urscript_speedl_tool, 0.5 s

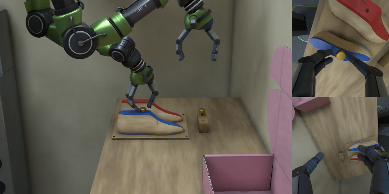R 160 321 1280, 0 100 0, -97 0 23, 85, tips 0 -52 146, 12 51 147, -12 51 146. L -23 551 1443, 0 100 -1, 94 1 35, 37, tips 0 27 145, 12 -26 147, -12 -26 147. Base. Camera 669, -1 34 94, 100 2 0

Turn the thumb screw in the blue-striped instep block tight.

speedl(in_tool([0.000, -0.001, 0.000, 0.00, 0.00, 0.00]), a=5) # right
rq_move(83) # right
set_thumb([0.000, 0.000, 0.000]) # right
set_index([0.000, 0.000, 0.000]) # right
set_middle([0.000, 0.000, 0.000]) # right
speedl(in_tool([-0.003, 0.000, 0.000, -0.01, 0.01, -2.01]), a=5) # left
rq_move(180) # left
set_thumb([0.000, 0.000, 0.000]) # left
set_index([0.000, 0.000, 0.000]) # left
set_middle([0.000, 0.000, 0.000]) # left
set_base([0.000, 0.000, 0.000])
